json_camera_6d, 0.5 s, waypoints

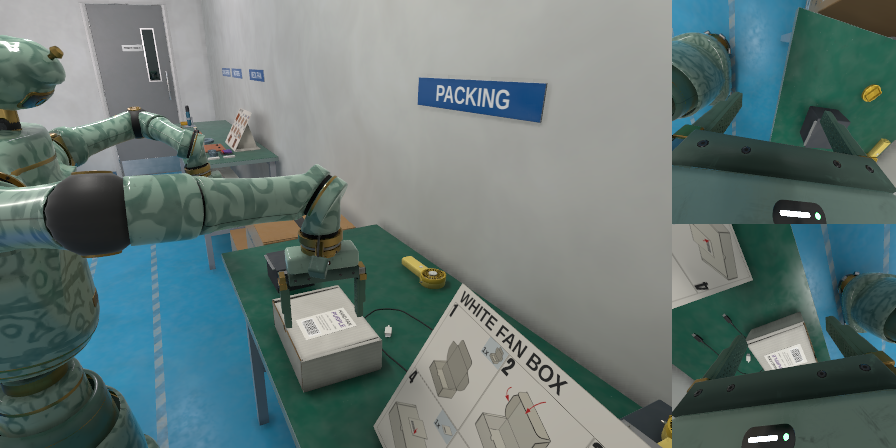R -20 150 695, 3 93 38, -97 11 -20, 110. L -362 -24 1205, 15 90 41, 91 -28 30, 110. Base. Camera 605, -2 -93 -37
{"right": {"position": [-0.020, 0.150, 0.695], "rotation": [0.223, 0.363, -0.905, -0.974, 0.109, -0.196], "gripper": 0.110}, "left": {"position": [-0.362, -0.024, 1.205], "rotation": [-0.383, -0.331, 0.862, 0.912, -0.284, 0.296], "gripper": 0.110}, "base": [0.000, 0.000, 0.000]}

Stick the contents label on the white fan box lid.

{"right": {"position": [-0.020, 0.151, 0.694], "rotation": [0.220, 0.359, -0.907, -0.975, 0.101, -0.196], "gripper": 0.110}, "left": {"position": [-0.362, -0.024, 1.206], "rotation": [-0.383, -0.331, 0.862, 0.912, -0.285, 0.296], "gripper": 0.110}, "base": [0.000, 0.000, 0.000]}
